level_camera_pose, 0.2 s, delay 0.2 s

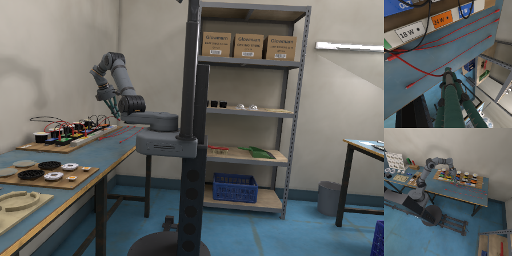R -466 223 1700, 30 89 35, -36 -24 90, 9. Base. Camera 1124, 1 16 99, 100 -6 0
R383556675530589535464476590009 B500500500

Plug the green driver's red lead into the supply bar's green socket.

R375549664503600503476498597000
